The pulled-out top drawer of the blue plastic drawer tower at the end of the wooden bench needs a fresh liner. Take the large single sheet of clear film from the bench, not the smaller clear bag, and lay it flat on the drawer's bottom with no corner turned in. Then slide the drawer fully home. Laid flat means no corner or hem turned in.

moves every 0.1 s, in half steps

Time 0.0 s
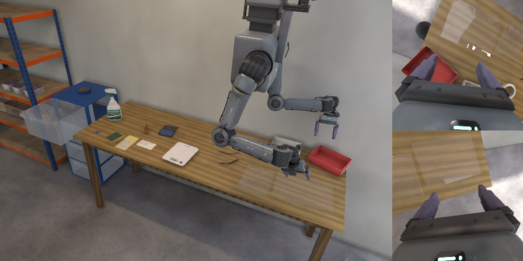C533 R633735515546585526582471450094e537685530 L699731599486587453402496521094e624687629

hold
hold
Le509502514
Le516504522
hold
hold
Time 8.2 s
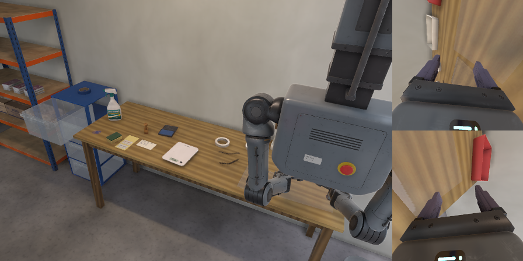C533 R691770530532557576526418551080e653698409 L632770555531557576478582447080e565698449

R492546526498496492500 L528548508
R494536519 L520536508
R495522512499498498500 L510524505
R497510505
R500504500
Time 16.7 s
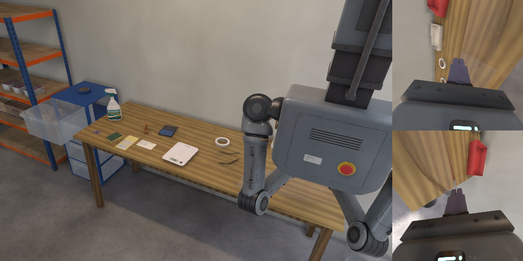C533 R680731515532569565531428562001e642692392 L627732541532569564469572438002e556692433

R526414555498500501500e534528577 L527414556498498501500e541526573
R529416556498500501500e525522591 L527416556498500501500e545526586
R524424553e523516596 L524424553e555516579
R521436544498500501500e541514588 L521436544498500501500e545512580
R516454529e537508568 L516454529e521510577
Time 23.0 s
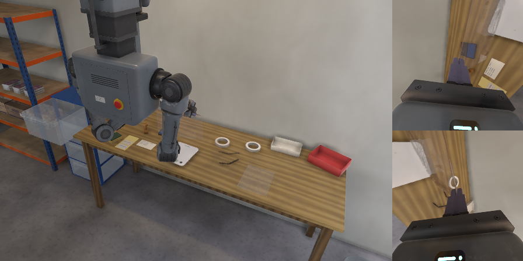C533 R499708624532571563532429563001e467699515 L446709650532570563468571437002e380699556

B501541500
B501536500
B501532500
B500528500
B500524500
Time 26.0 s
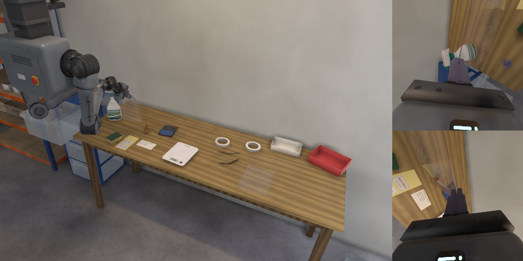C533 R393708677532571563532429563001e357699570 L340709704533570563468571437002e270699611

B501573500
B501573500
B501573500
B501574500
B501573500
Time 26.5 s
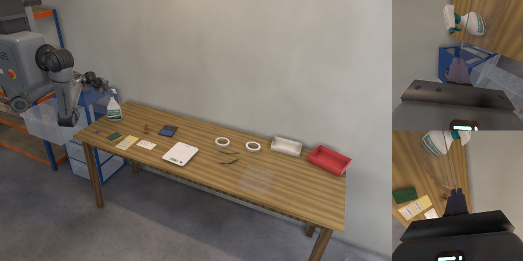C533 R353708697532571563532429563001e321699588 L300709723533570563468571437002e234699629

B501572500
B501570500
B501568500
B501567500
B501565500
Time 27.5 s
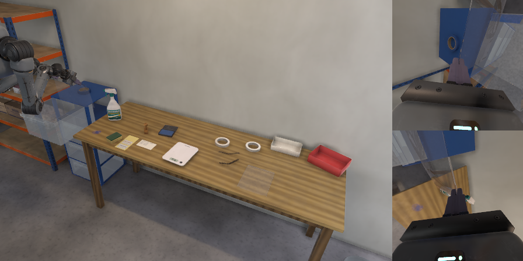C533 R289708729532570563532429563001e258699620 L237709755533570563468571437002e170699661

B501545500
B500541500
B500537500
B500532500
B501527500
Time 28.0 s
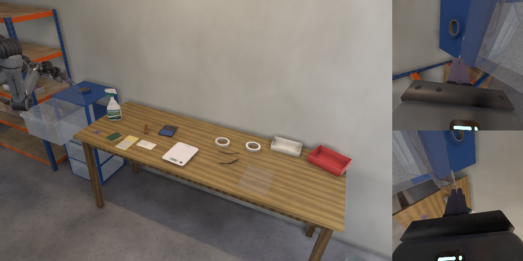C533 R270708739532571563532429563001e238699630 L217709765533570563468571437002e151699671

B501522500
B500518499
B500513500
B500508500
hold
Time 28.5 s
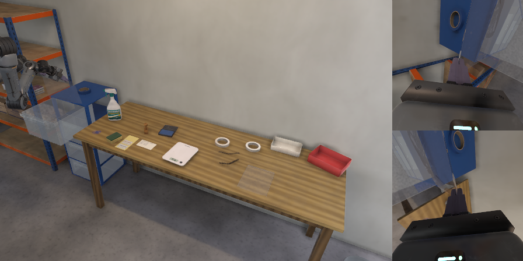C533 R262708743532570563532429563001e230699634 L209709769533570563468571437002e143699675

hold
hold
hold
hold
hold
hold
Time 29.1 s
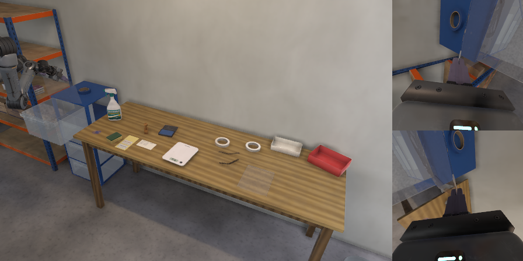C533 R262708742532571563532429563001e230699634 L209709769533570563468571437002e143699675

Le494502506
Le471506533
Le448508561
Le441504572
L500500500e444498573
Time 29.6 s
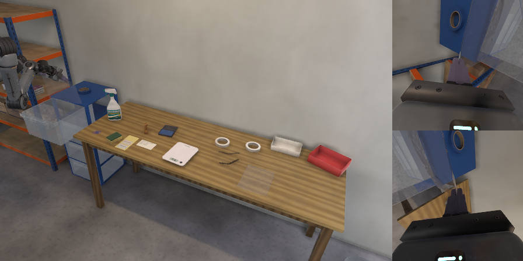C533 R262708743532570563532429563001e230699634 L209709769533570563468571437002e134700686

Le448492574
Le452488572
Le453484570
Le458480566
Le461478561
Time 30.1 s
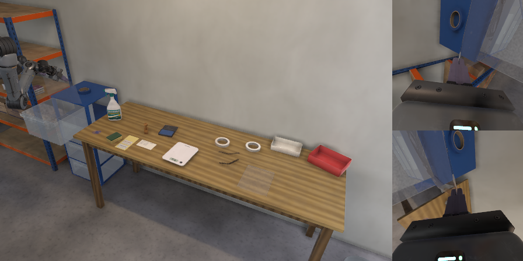C533 R262708743532570563532429563001e230699634 L209709769532570563468571437002e121696705

Le463478554
Le467476548
Le469476542
Le472478536
Le474480531
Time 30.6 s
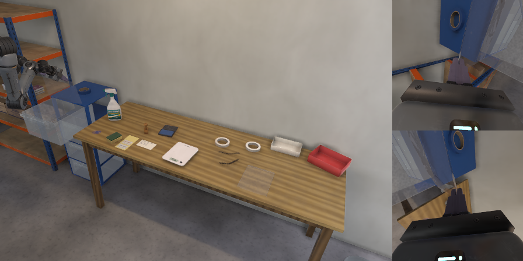C533 R262708743532571563532429563001e230699634 L209709769532570563468571437002e112689719

Le475480525
Le477482520
Le480484517
Re519502500 Le485488511
Re559506500
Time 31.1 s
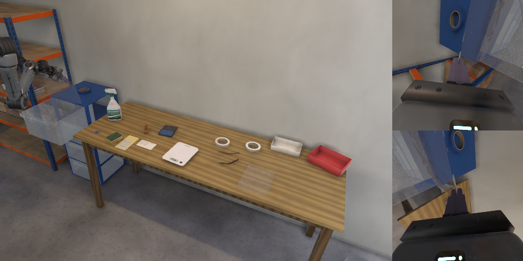C533 R262708742532571563532429563001e231699634 L209709769532570563468571437002e106684726

Re587504503
Re597500506
R498500501e596492511
Re593486514
Re589482515
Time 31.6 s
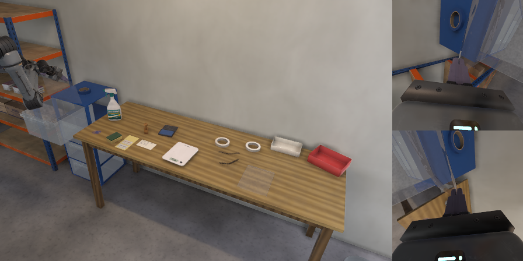C533 R262708743532570563532429563001e256698636 L209708769533570563468571437002e106684725

Re585478516
R500500500e579474516
Re572472514
Re568470514
Re560470510
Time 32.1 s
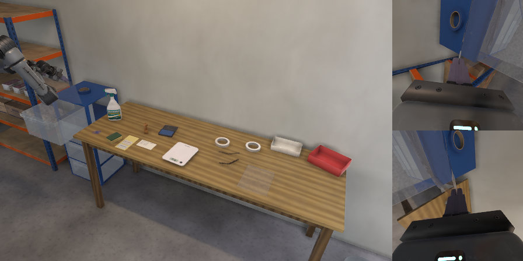C533 R262708743532570563532429563001e278691640 L209709769533570563468571437002e106684726

Re552472506
Re545474502
Re537476498
Re532480494
Re527482491
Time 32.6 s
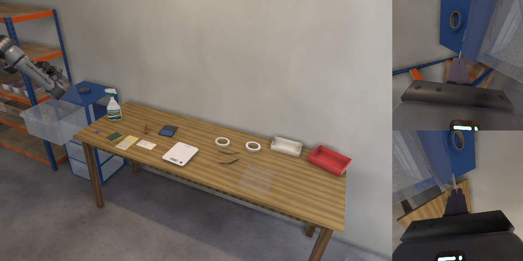C533 R262708743532570563532429563001e290683641 L209709769533570563468571437002e106684726

R499500498e522486489
Re520488489
Re518488490
Re513492487
R496500499497500503500 L497500499496500501500
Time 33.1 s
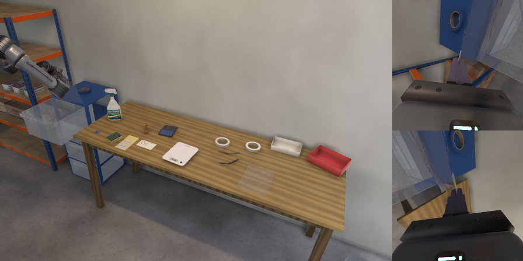C533 R262708743532570563532429563001e296679639 L210708769533570563468571437002e106684726

R493502498493500504500 L495502497493500504500
R490504495487498506500 L492504494487500506500
R490504495484498507500 L490502495484498507500
R487506492478500509500 L484506490478498511500
R487504494476500510500e433536507 L483506493477500512500e538528450
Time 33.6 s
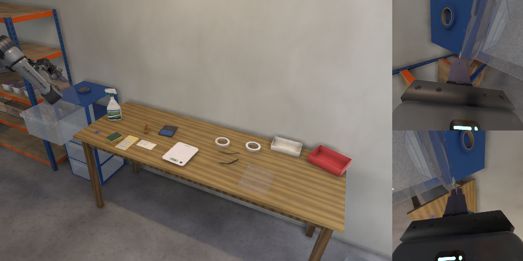C533 R259709741527580553536440572001e283688636 L207709767527580553464560428002e111691714

R488508495475500512500e428532513 L485510494475498512500e544526454
R490518495475500512500 L487516494475498512500e545518471
R493526504478500511500 L493526504478498511500
R500536513480500509500 L501538510480500511500
R506550517482500508500 L506548517482500510500
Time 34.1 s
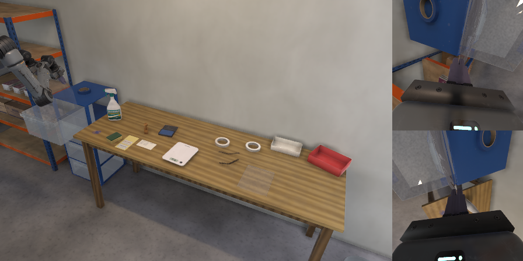C533 R257715742517592534541462583001e266695642 L205716767518592534459538417002e124696705

R512556523485500507500 L509556522485500507500
R513560527487500506500 L513560527487500506500
R514560531489500506500 L516562529489500506500
R514560531491500505500 L514560531489500506500
R514562529490500503500 L514562529489500506500
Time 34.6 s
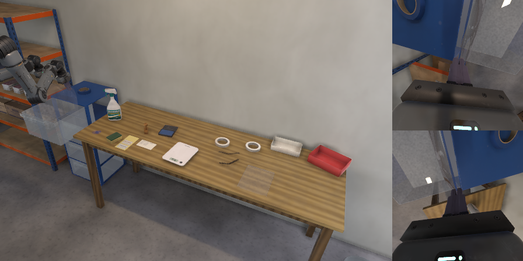C533 R261732749511597522543475587001e253696650 L208732775511597522457524413002e139697702

R512564525490500503500 L512562525493500504500
R511564522493500504500 L511564520494500502500
R506568513 L506568513496500501500
R502570506498500501500 L502570508496500501500
R498568494498500501500 L497568497
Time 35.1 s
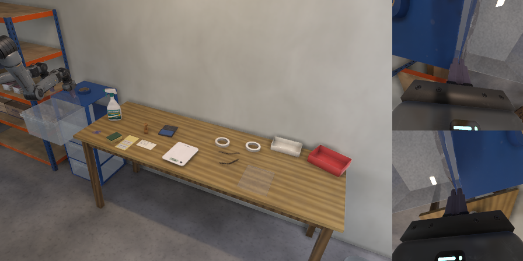C533 R263751754508598516543482588001e245695657 L210751780509598516457518412002e149695702

R493562485498500501500 L493562484498500501500
R484556465496500501500 L483558466499500503500
R478550451 L478550452499500503500
R473548442498500501500 L473548442496500501500
R470548440498500501500 L470548440
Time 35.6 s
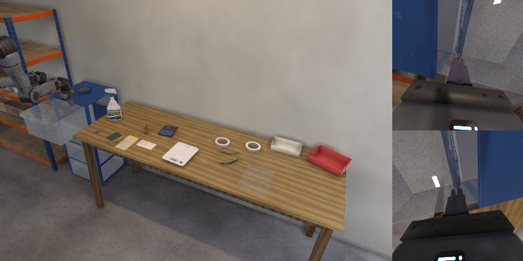C533 R259766744507599514543484589001e240697649 L206766770508599514457516411002e147698693

R474550447496500501500 L474550445498500501500
R478552452 L476552453e481506466
R480552458499500503500 L480552458498500501500e484504471
R478552459 L478552459
R481548460498500501500e492502475 L481550460498500501500
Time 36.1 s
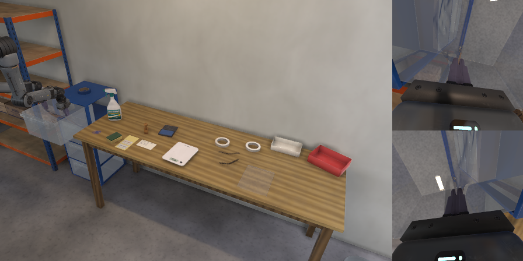C533 R252780731506599512543486589001e234699640 L199780757507599512456514411002e142699683

R483546461 L483546461
R483546461 L483546461498500501500
R479546463 L479546463
R479546463498500501500 L479544463
R484542463 L484542463498500501500
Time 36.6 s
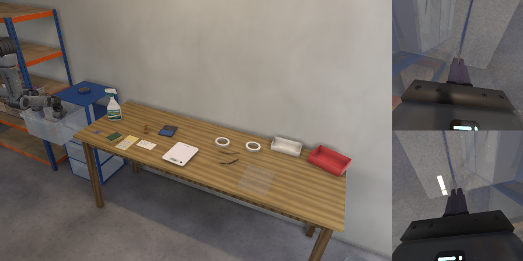C533 R247793720506599511543487589001e231699635 L194793746507599511456513411002e141699676

R484540465498500501500 L484540465
R485536467 L486536469
R487530473 L487530473
R489524478 L488524477
R493516485 L493516485
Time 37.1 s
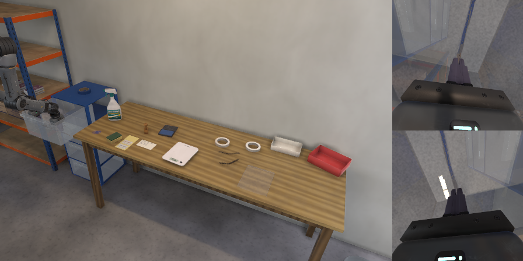C533 R243802712506599510543488589001e229699632 L190803738506599510456512411002e140699673

R495510491 L495510491
L498506494499500503500
R499502498 L499502498
hold
hold
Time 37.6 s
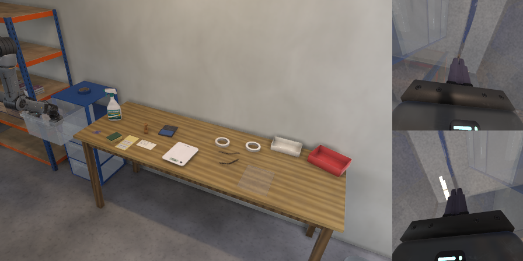C533 R242804711506599510543488589001e229699632 L190804736505599510456511411002e140699673

hold
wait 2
R500500500498500501540 L500500500500500500540
R500500500498500501540 L500500500500500500540
R500500500500500500540 L500500500500500500540
R500500500500500500540 L500500500500500500540
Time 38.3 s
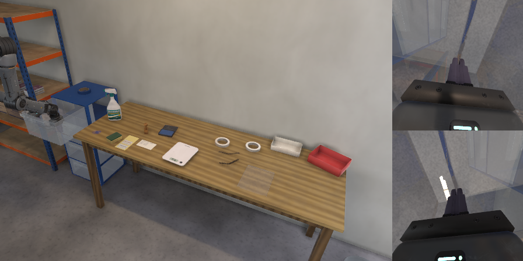C533 R242804711505599510543489589001e229699632 L189804737505599510456511411003e140699673

R500500500500500500540 L500500500500500500540
R500500500500500500540 L500500500500500500536
R500500500500500500527
hold
hold
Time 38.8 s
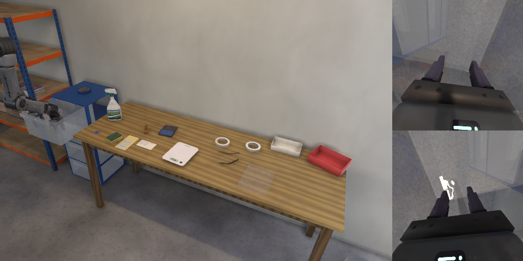C533 R242804711505599510543489589051e229699632 L189804737505599510456511411060e140699673

hold
hold
hold
R500490500 L500490500e489502499
R501480502 L501480502
R501468502 L499468503
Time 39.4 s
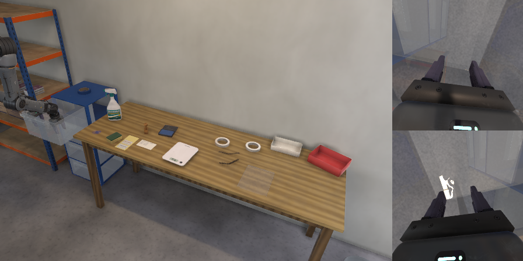C533 R242802711505599510543489589060e228699631 L189802737505599510456511411060e139699672

R501454502 L501454502
R501440504e507502470 L501440504
R501432504e513502468 L500432506
R501426504504500499500e515500468 L499426504502500499500
R501420502506500498500e518498465 L501420502506500498500
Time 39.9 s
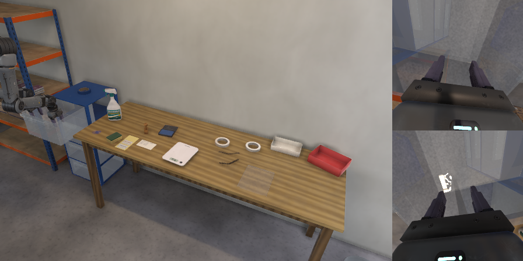C533 R243787712506599510543488589060e230699623 L190787738506599510456512411060e132699668

R499414498508500498500e527500462 L500414500510498497500
R497412497511500494500e541500459 L498410501511500494500
R491418486515500493500e553496451 L497412503513500494500
R484430471518500492500e562490446 L497420505516500493500
R474450452520500489500e562484440 L497432509518500492500
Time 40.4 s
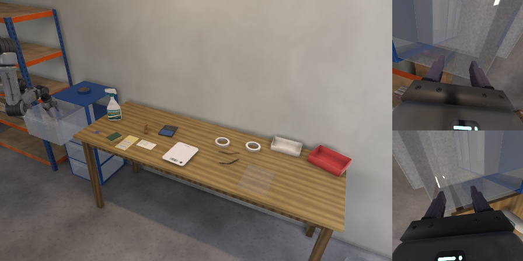C533 R241762709511597523542474587060e242698610 L189761739511597522458525413060e117698668

R465466438522500489500e557480442 L496442514520500491500
R457478428522500489500e541476438 L494452521520500489500
R454488423523500488500e519474435 L495456523520500489500
R452502423523500488500e500474435 L496460520520500491500
R451514432523500488500e488476445 L496466520518500492500
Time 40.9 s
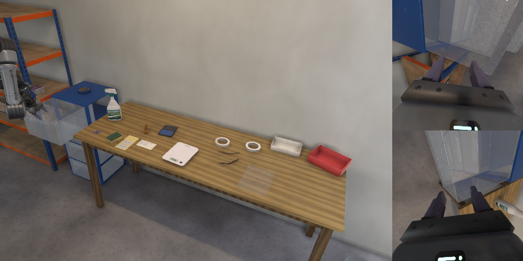C533 R229757689521588543538452579060e251691592 L188747743520590540461544419060e108696669

R451530447523500488500 L497472518516500493500
R450546457522500489500 L499476515513500494500
R450560470522500491500 L498482513509500495500
R453564484522500491500 L497486511510500497500e489496504
R462562500520500491500 L500492506508500498500e489498506
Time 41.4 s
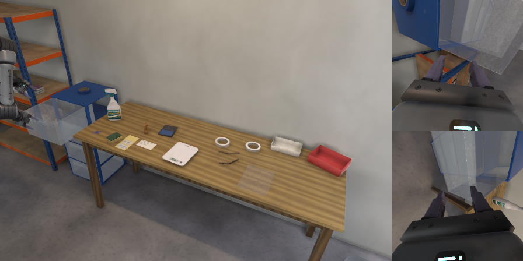C533 R217768679528576559533435568060e242690588 L187742747524584549464555425060e104694668

R471556516516500493500 L500494506
R483546526513500494500 L501496504502500499500
R493534530509500495500 L501498502
R498524526505500496500
R499516517504500499500
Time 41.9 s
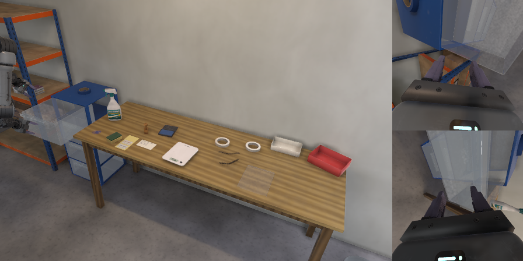C533 R211781684533565568528424558060e232694597 L187740748525582551464557426060e103694668

hold
hold
hold
R501500504
R504500511
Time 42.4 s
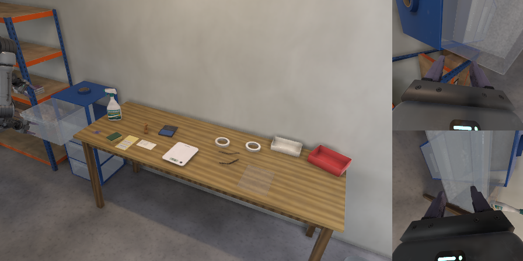C533 R211782686533564569528423557060e232694598 L187740748525582551464557426060e103694668

R509500520e509506514
R514502529498500501500e513508519
R522502543e512508523
R529500558e514510529
R536500572e515512539
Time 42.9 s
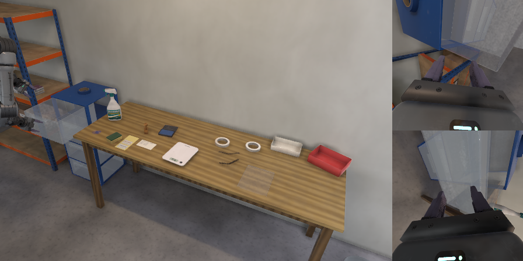C533 R216783696533565569528424558060e235696604 L187740748525582551464557426060e103694668

R541500581e515512546
R542500585e516512549
R542500585e515512552
R542498585e514510554
R543498587e512508557
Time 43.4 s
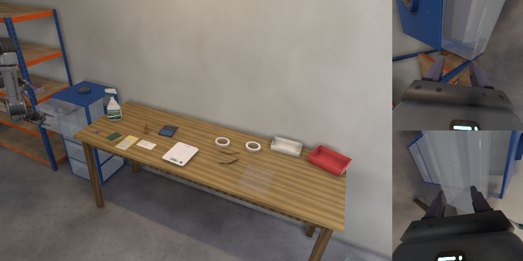C533 R227783719533565569528424558059e239699618 L187740748525582551464557426060e103694668

R541498588e511506560
R541500586e510502562
R539500580e507500561
R535498575e506498557
R531498563
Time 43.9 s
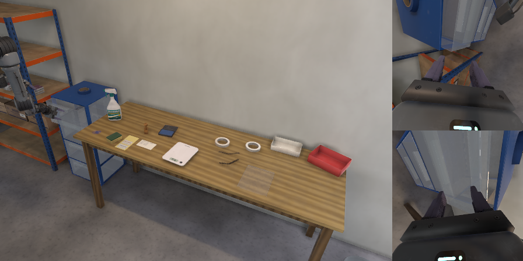C533 R238783741533565568528424558059e242700634 L187740748525582551464557426060e103694668

R527498556
R521500546
R516500535
R511500522
R507500515
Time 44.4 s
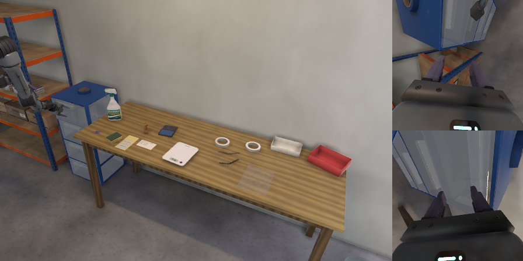C533 R243783752533565569528424558060e242698643 L187740748525582551464557426060e103694668

hold
hold
hold
hold
R502498506
R505500509
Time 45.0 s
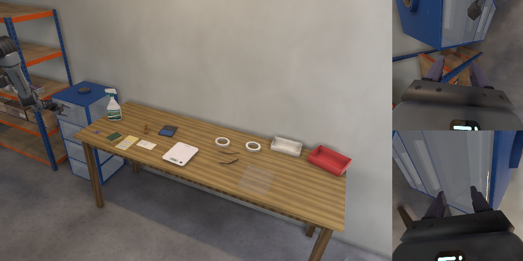C533 R244783754533565569529424558059e242698645 L187740748525582551464557426060e103694668

R506500513
R506500511
R506500511
R507500515
R507500516
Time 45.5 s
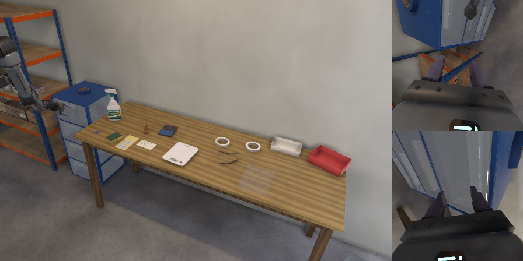C533 R245783755533565569528424558059e241698646 L187741747525582551464557426060e103694668

R511500520
R501498504
hold
hold
hold
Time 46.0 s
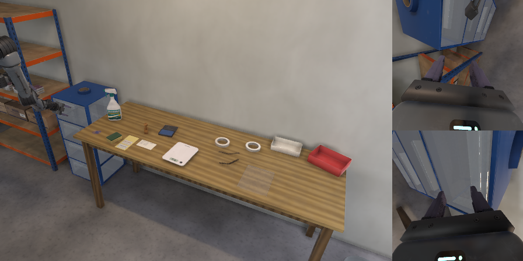C533 R245783755533565569528424558059e241698646 L187741748525582551464557426060e103694668

hold
hold
R500498500500500500535
R496498493
R491492480
R486488463
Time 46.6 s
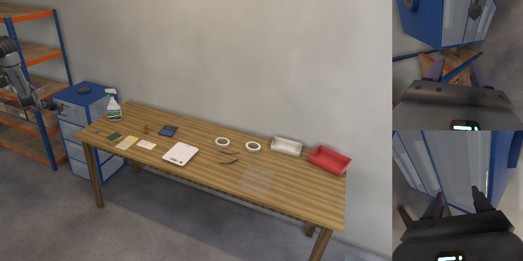C533 R243781752533565569529424558072e241698643 L187740748525582551464557426060e103694668

R481480449
R481472443e514506439
R482464439
R484460438
R484464444
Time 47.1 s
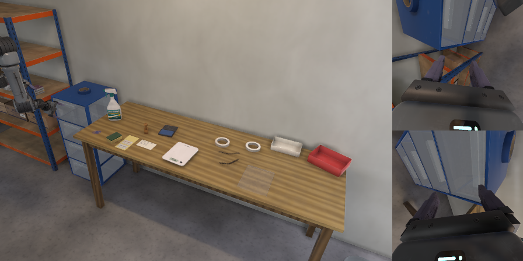C533 R238772736533565568529424558094e244700626 L187740748525582551464557426060e103694668

R487468454
R492476469
R494486481e508498485
R497494490
hold
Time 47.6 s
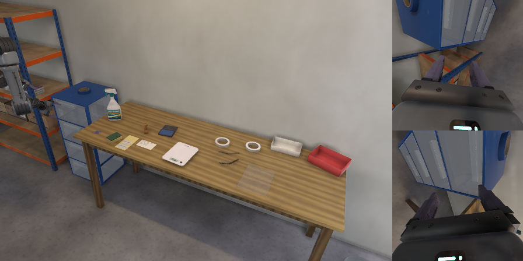C533 R236767729533565569529424558094e246699618 L187740748525582551464557426060e103694668

hold
hold
hold
hold
hold
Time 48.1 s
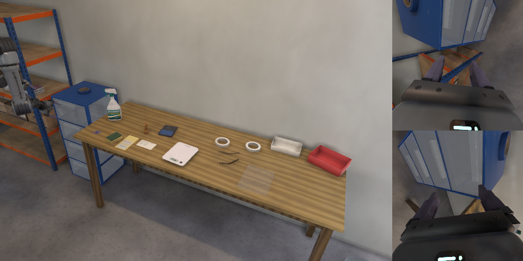C533 R236768729533565569529424558094e246699618 L187740748525582551464557426060e103694668

hold
hold
hold
hold
hold
